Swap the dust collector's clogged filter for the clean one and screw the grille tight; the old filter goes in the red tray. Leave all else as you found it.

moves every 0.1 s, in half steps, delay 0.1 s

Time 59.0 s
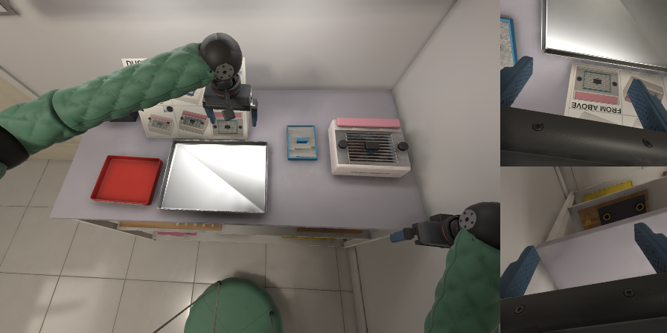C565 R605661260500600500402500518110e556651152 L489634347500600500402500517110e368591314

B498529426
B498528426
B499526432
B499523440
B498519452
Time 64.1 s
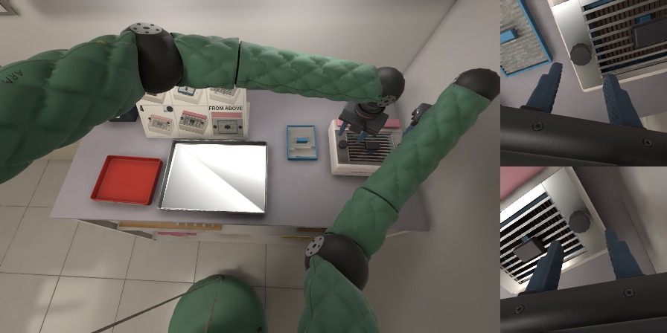C565 R622658344500600500593500463048e535620251 L573658347500600500582500443048e450570336

R494548508 L493550505
R496542505 L495544506
R496538502 L494540501
R496530499 L497530497
R497514497 L497514497
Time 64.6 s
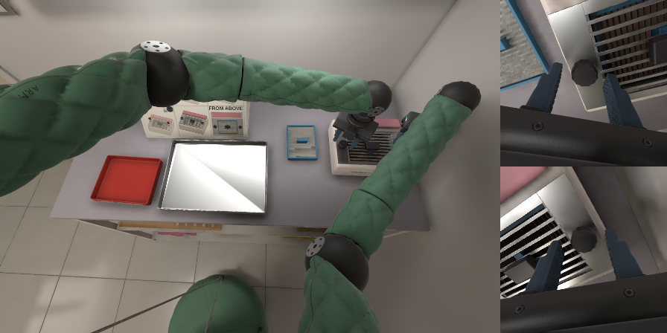C565 R621671345500600500593500463048e535620250 L572671349500600500582500443048e452576333

hold
L497496500
R498496499500500500460 L498496499500500500460
R498498499500500500460 L498498499500500500460
R498496499500500500460 L498498499500500500460
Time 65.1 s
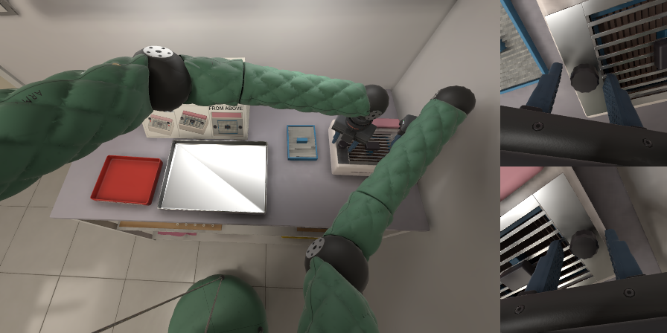C565 R621672345500600500593500463048e536621250 L572672349500600500582500443030e452577332

R496496499500500500460
R497496500500500500490
R497496500500500500490
R497496500500500500490
hold
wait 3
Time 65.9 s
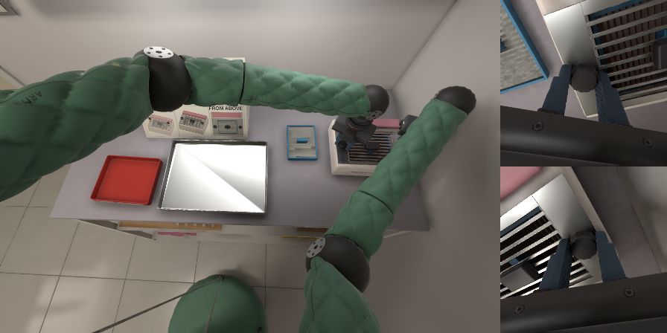C565 R621673345499600500593501463028e536620250 L572672349500600500582500443029e452577332

R497496500500452497500 L498496499500454500500e507556467
R497494500500406497500 L498496499500406500500e501596446
R497494497500386500500 L497496497500386500500
R497494497500386500500e559492479 L498496496501384498500
R497494497500386500500 L498496496501384498500
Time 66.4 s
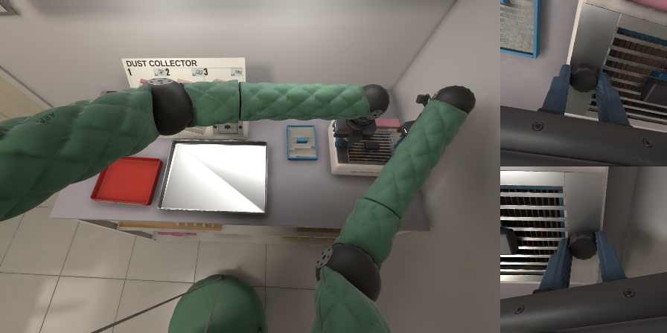C565 R621672345500600500593500537028e543623244 L572672349500600500599500515029e449591326

R497494497500384500500 L498496496498384499500
R497494497500386500500 L497496497498388499500
R497494497500388500500 L497496497500386497500
R497494497500388500500 L497496497500384497500
R497494497501384498500 L498496499498384499500
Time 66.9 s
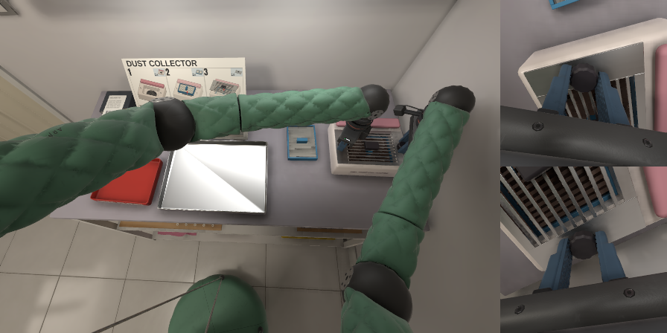C565 R621672346500600500513500599028e555624236 L572672349500600500534500594029e449599320

R497496497501384498500 L500496497498384499500e528518469
R498496496500386500500 L500496497500386500500
R497496497500386500500 L498496496500386500500
R497496497500388500500 L498496496498386499500
R498496496500386500500 L500496497500386497500
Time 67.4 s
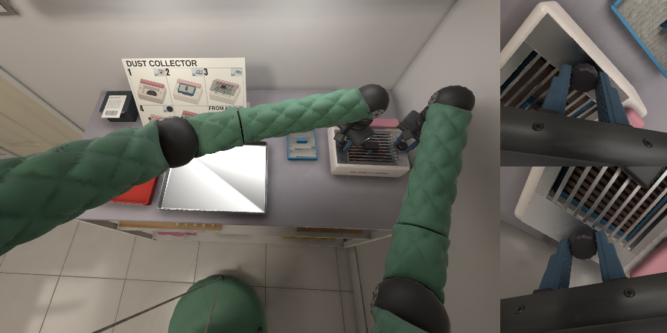C565 R621672346500600500419500559028e566621229 L572672349500600500434500575029e450607313

R498496496500382500500 L500496497500382497500e530516467
R498496496500382500500 L500496497498382499500
R498496496501382498500 L500496497498382499500
R500496497500382500500 L501496496501380498500
R500496497498382499500 L501496496501380498500e533512463
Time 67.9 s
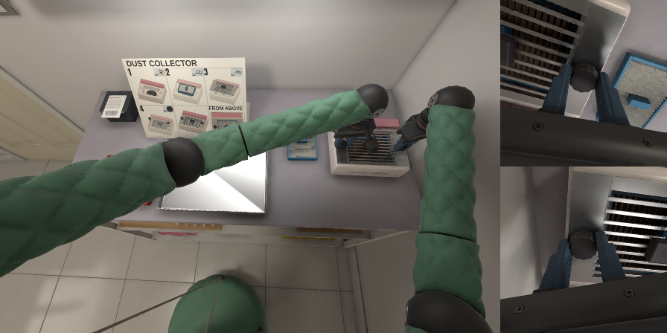C565 R621672345500600500411500454028e578615225 L572672349500600500403500475029e453614303

R500496497500398497512 L501498496500396497511
R500496497500444500500 L501498498500444497500
R500496497500484500500 L501498498500484500500
hold
R496494499500518497500 L496494499501518498500
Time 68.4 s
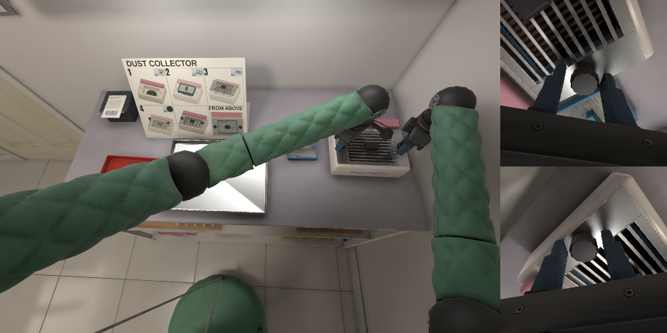C565 R622672345499600500443500418040e582612223 L573672349499600500426500433040e455617299

R494494501500564497500 L496494499500564497500
R494496501500602500500 L496494499498602499500
R496496499500616500500 L496496502500616500500e507458542
R498498499500620500500 L496498502500620500500
R497496500500620500500 L498496499500620500500
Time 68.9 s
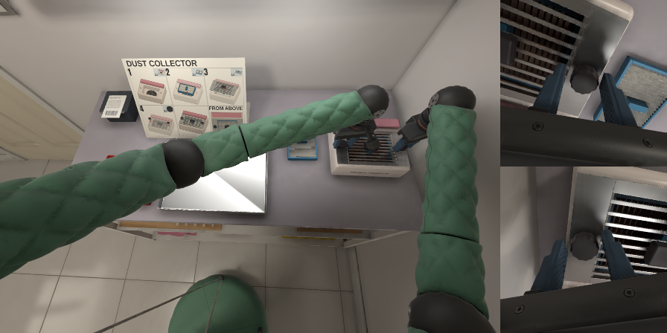C565 R621672345500600500400500492040e574617226 L572672349500600500401500515040e451612308

R497496497500616500500 L498494499500616500500
R497496497498618499500 L498494499500618500500
R496496499498614499500 L498494499500614500500e514460527
R497496500500614497500 L496496499500614500500
R497496500501612498500 L497494500498612499500
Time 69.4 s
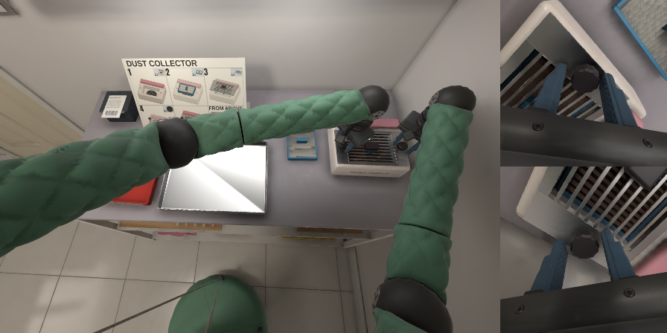C565 R621672345500600500447500585040e563622232 L572672349500600501467499594040e449604316

R497496500500614500500e468490538 L497496497499612502500
R496496499500612500500 L498496499500612500500
R498496499498612499500 L498496499500614500500
R497496497498612499500 L496496499500612500500e520466514
R496494499501614498500 L497496497500614500500
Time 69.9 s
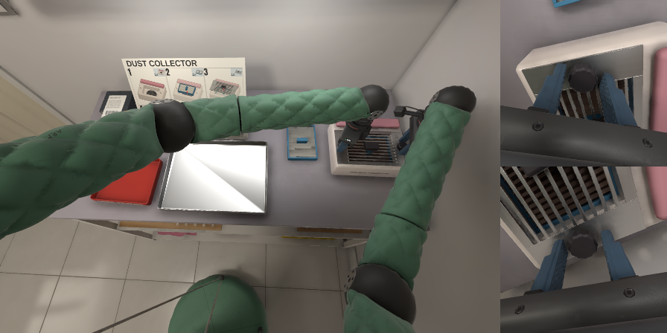C565 R622672345500600500549500587040e551623238 L572672349500600500567500574040e449596322

R496496499501614498500 L497494500500614500500
R497496500498610499500 L498496499500612500500
R497496500498614499500 L497496500500614500500
R497494500498614499500 L497496497500614500500e522474505
R497494500500614500460 L497494500500614500460
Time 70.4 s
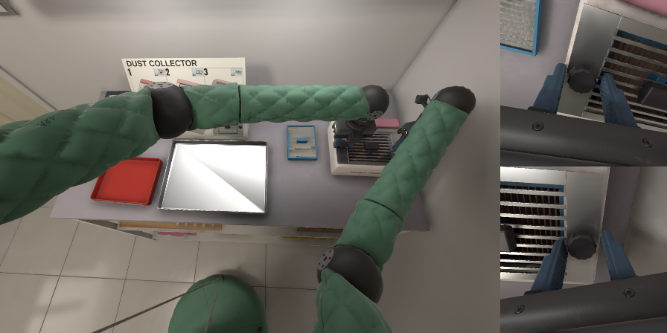C565 R621673345499600500600501499040e539622247 L572672349500600500597500477040e450589326

R497494500501582498500e494476529 L497496497500584500500
R497496497500536497500 L497496497498536499500
hold
hold
R498494499498470499500 L500494497500470500500e518524476
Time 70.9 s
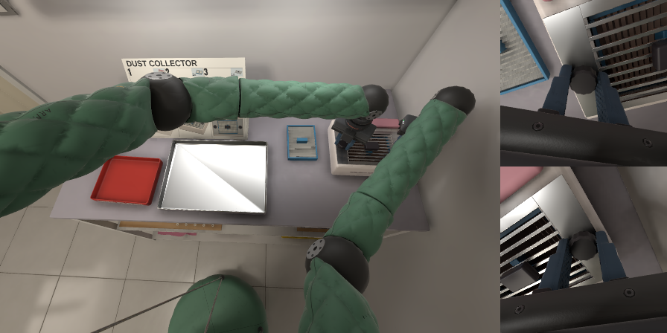C565 R621672345500600501593500462029e536621249 L572672349500600500582500442028e450587328

R498494499498424499500 L498494499500424500500
R500494497498394499500 L500494497500394500500
R500494497501388498500 L500494497500388500500
R498494499501384498500 L500494497500384500500
R498494499501384498500 L500494497500384500500
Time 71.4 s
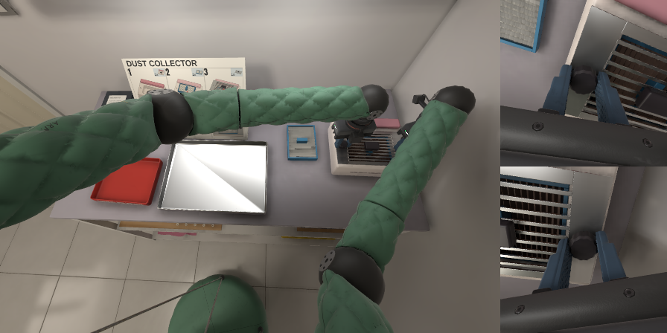C565 R621672345500600500588500548029e544623243 L572672349500600500596500527028e449596323

R498494499500384500500e559482482 L498494499500384500500
R498494499501386498500 L500494497498386499500
R497494497501386498500 L500494497501386498500
R497494497501386498500 L500494497501386498500
R497494497500388500500 L500494497500386497500
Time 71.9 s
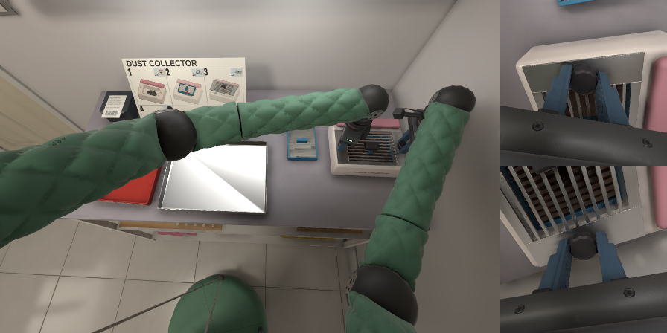C565 R621672345500600500499500600029e557623235 L572672349500600500522500598028e449604316

R498494499500384500500 L500494497500382497500
R498494499500382500500 L500494497501380498500e531516466
R498494499500380500500 L500494497498378499500
R498494499500382500500 L501494498500382497500
R498494499500390500500 L500494497501390498500
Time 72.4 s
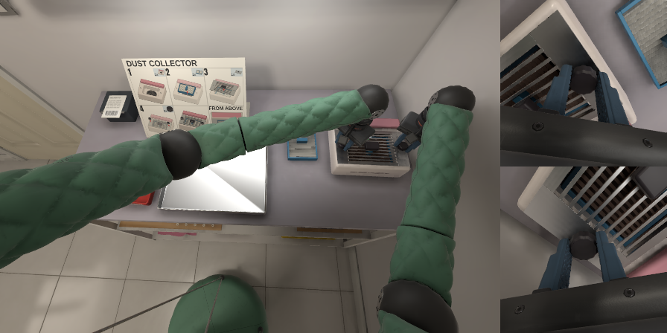C565 R621672345500600500410500544029e569620228 L572672349500600500423500563028e451612307

R498494499500400500500 L500494497501400498500e529504477
R498494499500398500500 L498494499498396499500
R497494497500388500500 L498494499498386499500e531506472
R498494499500384500500 L500494497501384498500
R498494499500384500500 L500494497501384498500
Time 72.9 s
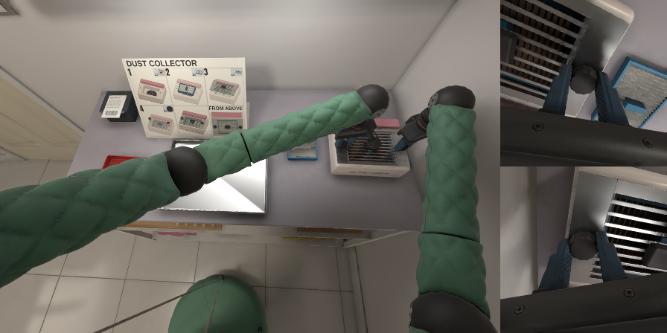C565 R621672345500600500415500447029e579615224 L572672349500600500405500467028e455617299

R498496499500412500500 L500494497501412498500
R498496499500458500500 L498496496501458498500
hold
L497496497
R498496499501500498511 L497496497498500499512
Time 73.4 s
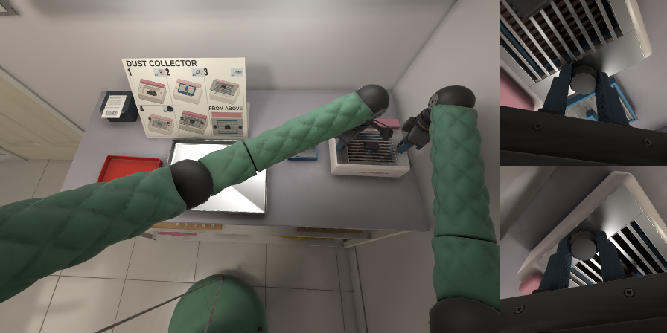C565 R621672345500600500443500418029e583612223 L572672349500600500426500433028e457619294

hold
hold
R497494497500502500500
R496494499
R497496500500532500500 L497496500501532498500e511476522
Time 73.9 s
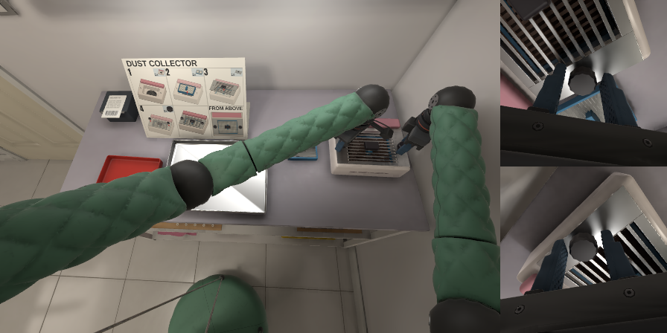C565 R621672345500600500442500418040e583612223 L572672349500600500426500433040e457620294

R497496500500578500500 L497496500501580498500
R494496501500608500500 L496494502500610500500
R494496501500618500500 L494496501500618500500
R497496497500618500500 L497496500500618500500e504460542
R497496497500620500500 L498498499500620500500
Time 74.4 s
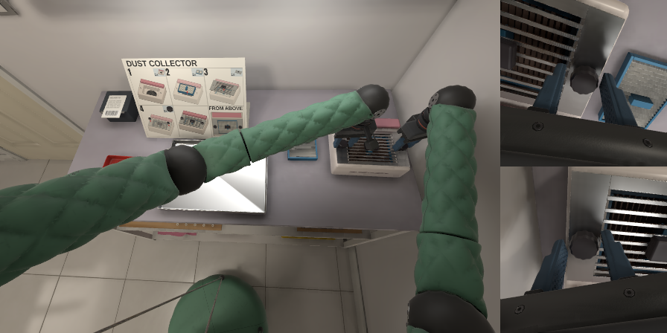C565 R621672345500600500400500499040e574618226 L572672349500600500402500521040e452614304

R497496497498620499500 L498494499500618500500
R497498497498618499500 L497494500500618500500
R497496500500616500500 L496494499500616500500
R497496500500616500500 L498496499500616500500e514458530
R496496499498614499500 L496498499499614502500
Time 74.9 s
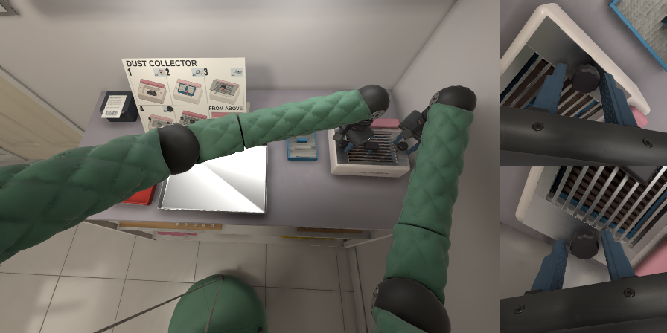C565 R621672345499600500454499589040e562622232 L572672349500600501475499597040e450606314

R496496499498614499500 L497494500499614502500
R497496500500612497500 L498496499498612499500
R498496499500612497500e471488538 L498494499498612499500
R497496497500612500500 L497496497500612500500
R498494499500612500500 L498494499500612500500
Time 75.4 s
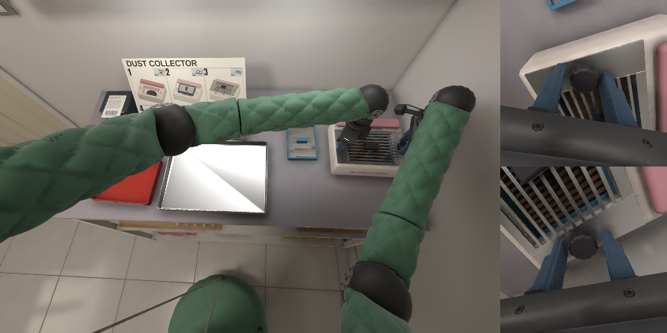C565 R622672345499600500557500582040e550624239 L572672349500600500573500568040e449598321

R494494501498610499500 L497496497500612500500
R496496499498614499500 L497494500500616500500e521466512
R497496500500614497500 L496496499500614500500
R497494500500612497500 L497494500500612500500
R497494500498604499460 L497498497500604500460
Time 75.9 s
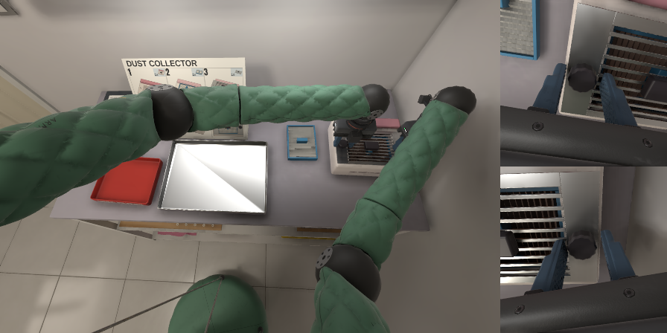C565 R621672345500600500600500492040e538622247 L572672349500600500595500469040e449591326

R497494500500568500500e501474527 L498496499498566499500
L497496497498522499500
hold
hold
hold
R497496497500492497500 L498496496500492500500
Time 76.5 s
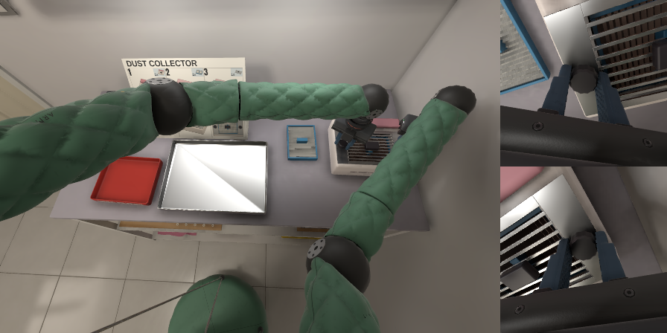C565 R621672345499600500593501462028e536621250 L572672349500600500582500443029e449590327

R498496499500452497500 L498496496500452500500
R498494499500410497500 L498496496500410500500e519514480
R500494497500390497500 L498496496500390500500
R500494497500388497500 L500496497500386500500
R500494497500384497500 L500496497500382500500
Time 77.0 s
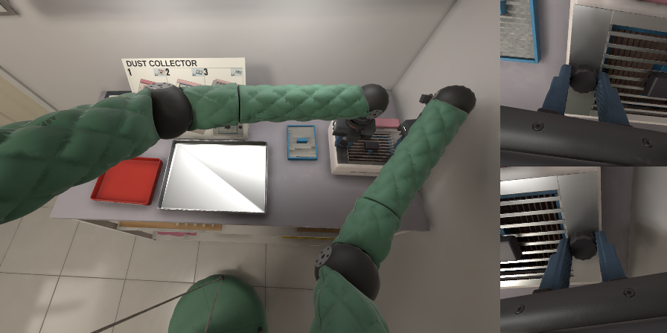C565 R621672345499600500596500528028e543623244 L572672349500600500600500505029e449594324

R500494497501386498500 L498496496500386500500
R500494497501386498500e558484483 L498496496500386500500
R500494497501386498500 L500496497500384500500
R500494497501388498500 L500496497498386499500e526516472
R498494499501386498500 L498496496500386497500
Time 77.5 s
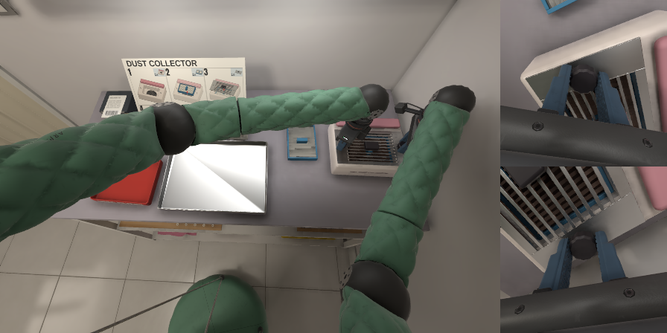C565 R621672345500600500523500597028e555623236 L572672349500600500544500590029e449601318

R498496499501384498500 L498496496500384497500
R500496497501386498500 L500496497498384499500
R500496497501386498500 L500496497500384500500
R500496497500384500500 L500496497500382500500e531516466
R500496497500382500500 L500496497498382499500
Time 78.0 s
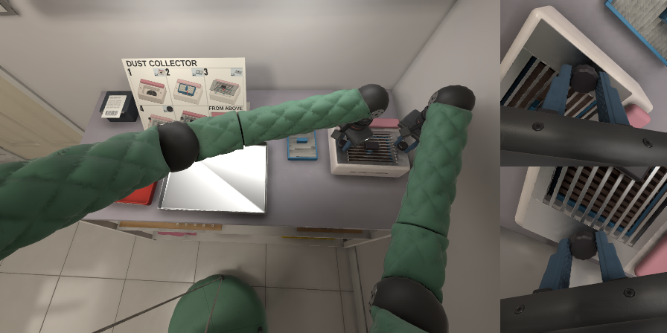C565 R621672345500600500424500566028e567620229 L572672349500600500441500581029e451609310

R498496499500382500500 L500496497498382499500
R498496499500380500500 L500496497501378498500
R498496499500378500500 L500496497501378498500e533512460
R500496497500380500500 L501496496500380497500
R500496497500378500500 L500496497500378497500
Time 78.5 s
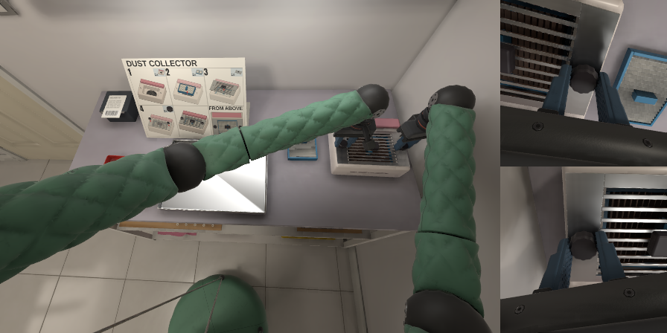C565 R621672345500600500408500461028e579614225 L572672349500600500401500483029e454616300

R497496497500404500512 L500496497500404497511
R498496496500450500500 L500496497500448497500
hold
hold
R497494500501522498500 L496496499500522500500e513480519
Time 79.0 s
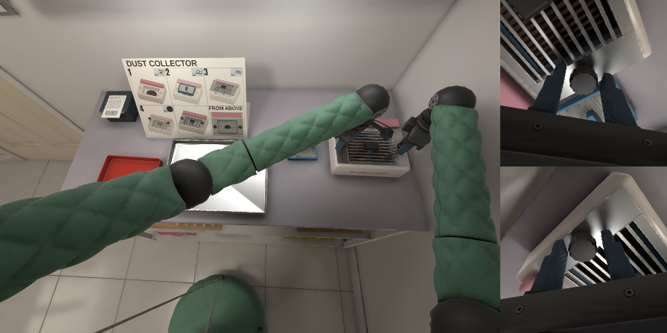C565 R621672345500600500443500418040e583612223 L573672349500600500426500433040e456619295

R497494500501570498500 L496496499500568500500
R497496500500606500500 L497496500500606500500
R494496501500616500500 L497496500500616500500
R496498499498618499500 L497494500500618500500e504458542
R497498497500618500500 L496496499500618500500
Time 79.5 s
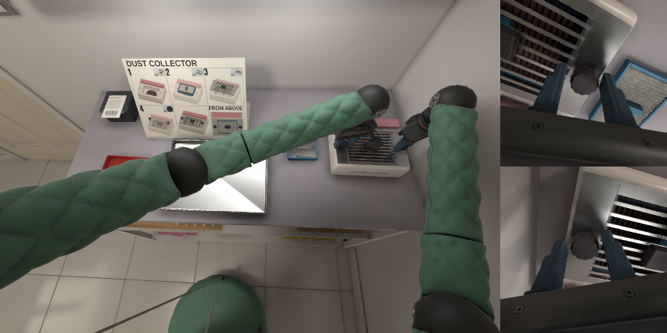C565 R621672345500600500401500483040e574617226 L573672349500600500400500506040e452614304

R498496499500618500500 L497494500500618500500
R497496497500616500500 L498496499498616499500
R496496499500616500500 L498496499497616500500
R496496499498616499500 L497496500500616500500e514458530
R497496500498614499500 L496496499500614500500
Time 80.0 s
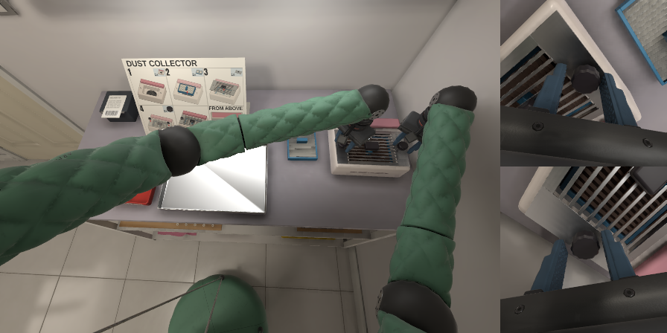C565 R621672345499600500441499581040e563622231 L573672349500600500461500592040e450606314

R497496500498614499500 L496494499500614500500
R496496499501612498500 L497496497500612500500
R496494499501612498500e471488538 L497494500500612500500
R498496499500612500500 L498496499500612500500
R498496499498614499500 L498494499500614500500
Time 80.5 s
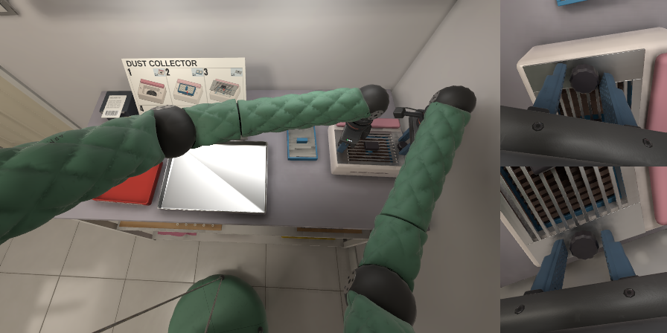C565 R621672345500600501543500590040e551623238 L572672349500600500562500579040e449598320

R496496499498614499500 L497498497500614500500
R497494500498612499500 L497494500500614500500e520468514
R497494500500612497500 L497496497500612500500
R497494500500612497500 L497494500500610500500
R497494500501610498500 L497496497500610500500
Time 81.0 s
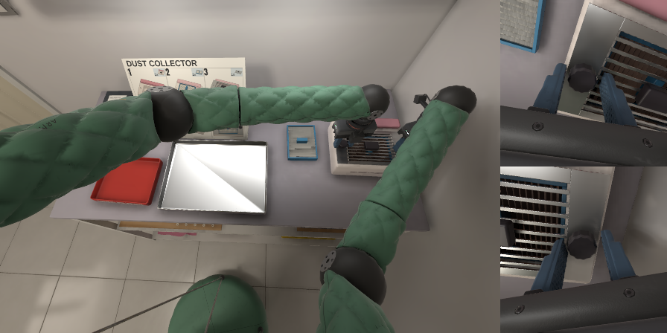C565 R621672345500600500600500506040e539622247 L572672349500600501599500484040e449591326

R497494500500574500500 L497494500500576500500
R496496499498528499500
L497498497498504499500
hold
L498496499500500500500
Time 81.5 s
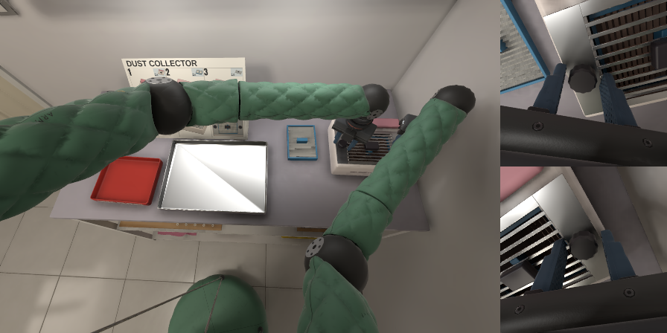C565 R621672345500600500593500462040e535621250 L572672349500600500582500443040e449590327

L498496499
R497494497
R497492495
hold
hold
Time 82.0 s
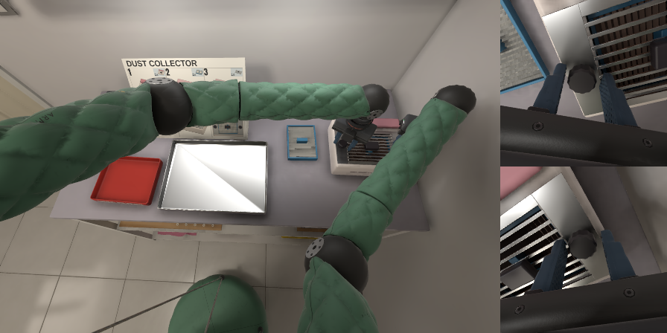C565 R621672345500600500593500463040e535621250 L572672349500600500582500443040e449590327

hold
R498494499500500500460 L497496497500500500460
hold
hold
L498496499
R498496499500480500500e528486500 L498496499500478500500
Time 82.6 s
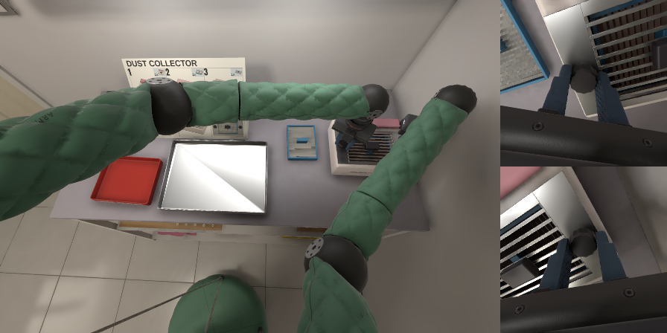C565 R621671345500600500593500463029e535621250 L572672349500600500582500443028e449590327

R498496499500434500500 L498496499500434500500
R498496499501400498500 L498496499500400500500e521516478
R498496499500386500500 L498496499500386500500
R497496497500386500500 L498496499500386500500
R496496499500384500500 L498496499500384500500
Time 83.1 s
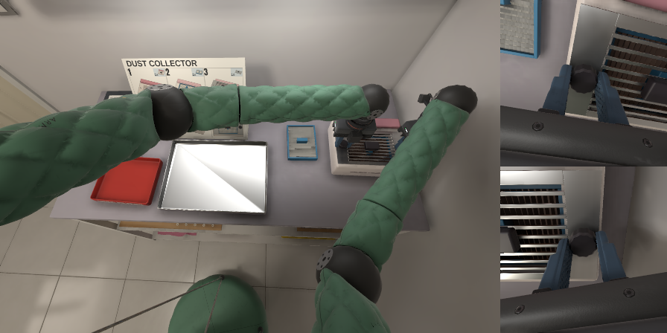C565 R621671345500600500594500535029e544623243 L572672349500600500599500513028e449595323

R496496499500386500500e559486482 L498496499500386500500e522520474
R494496498500388500500 L500496497501386498500
R494496498500386500500 L500496497501384498500
R494496498500386500500 L500496497498386499500
R494496495500384500500 L500496497500386497500e527520468
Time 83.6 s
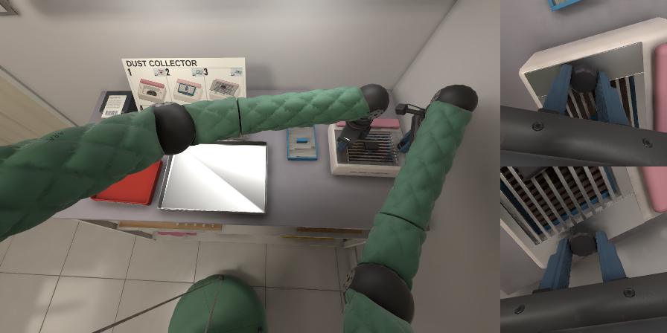C565 R622671345500600500514500599029e557623235 L572672349500600500536500593028e449602318

R494496495500386500500 L500496497501386498500
R495496496500388500500 L500496497501386498500
R494496498500382500500 L501496496500382497500
R495496496500384500500 L501496496500384497500e531516466
R497496497500380500500 L501496496501380498500
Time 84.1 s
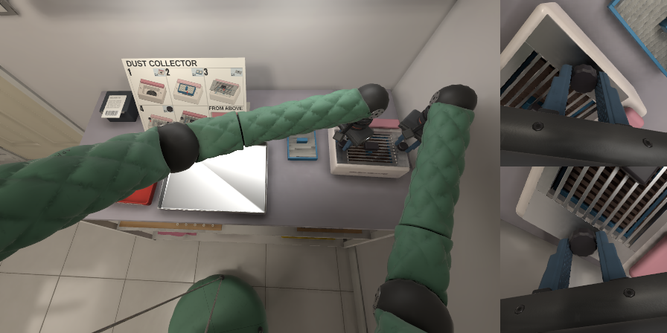C565 R621671345500600500419500558029e569620228 L572672349500600500434500576028e450610310

R497496497500382500500 L501496496500380500500
R498496496500380500500 L501496496500378497500
R498496496500380500500 L503496497500380497500e535512464
R500496497500382500500 L501496498498382499500
R500498497498386499511 L501496498500384497512
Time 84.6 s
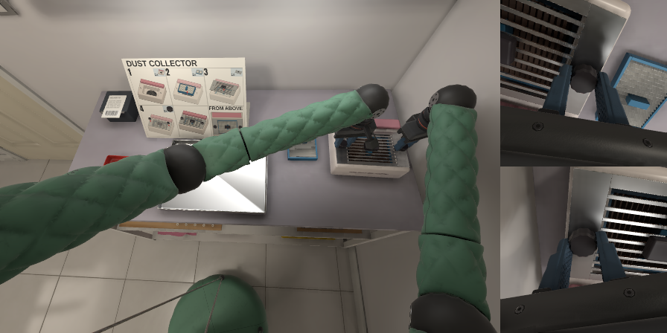C565 R621671345500600500412500453029e580614224 L572672349500600500403500475028e454616300

R501498498500420497500 L500496497501418498500
R501496498500470500500
R497494500500494500500 L498498499498494499500
R496494499500502500500 L497496500498502499500
R496494499500540500500 L496494499501540498500
